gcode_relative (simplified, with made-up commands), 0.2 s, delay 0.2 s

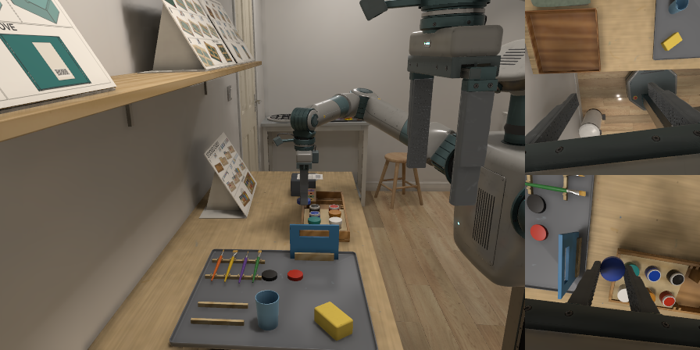R 495 -358 163, 1 1 -100, -9 -100 -1, 44. L 395 395 477, 0 0 -100, 0 -100 0, 128. Base. Camera 594 861 627, 3 -95 -30, -100 -2 -4

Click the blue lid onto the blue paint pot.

T1 G91 G1 X-13.4 Y-35.3 Z-27.0 A-0.2 B0.3 C-0.3 S33.8
T2 G91 G1 X0.0 Y-0.4 Z0.1
